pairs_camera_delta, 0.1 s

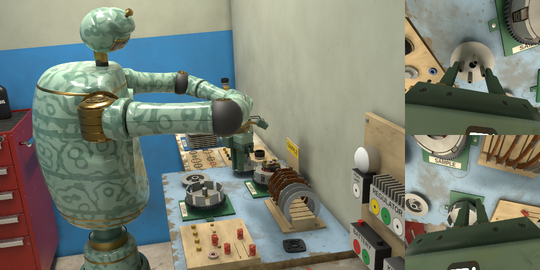R 114 102 1412, 7 95 31, 54 23 -81, 16. L 157 88 1690, 7 95 31, -45 31 -84, 58. Base. Camera 1519, -7 -95 -31

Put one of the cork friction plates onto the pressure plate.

R: position x=+57 y=-14 z=-1 rotation rx=+0.9 ry=+9.7 rz=+2.5 | L: position x=-20 y=-8 z=-39 rotation rx=+0.1 ry=+1.3 rz=+0.4 grip=-8 | base forward=+0 left=+0 turn_left=+0.0
